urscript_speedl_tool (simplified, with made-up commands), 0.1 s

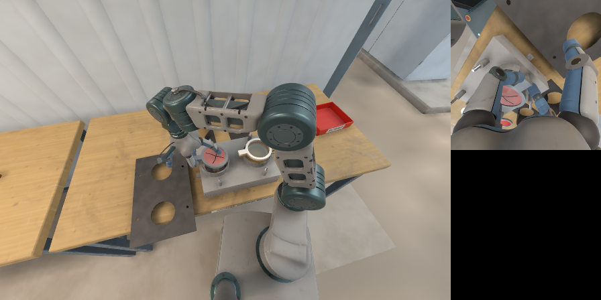R -121 529 329, 10 99 3, -24 0 97, 15, tips 0 -16 155, 98 0 155, 0 18 156, -97 0 156. Base. Head 7 55. Camera 686, 0 82 57, 100 0 0

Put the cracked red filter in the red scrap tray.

speedl(in_tool([-0.035, 0.003, -0.163, -0.02, 0.11, 0.00]), a=5)
rq_move(254)
set_thumb([0.000, 0.000, 0.000])
set_index([0.000, 0.000, 0.000])
set_middle([0.000, 0.000, 0.000])
set_ring([0.000, 0.000, 0.000])
set_base([0.000, 0.000, 0.00])
set_head([0.00, 0.00])
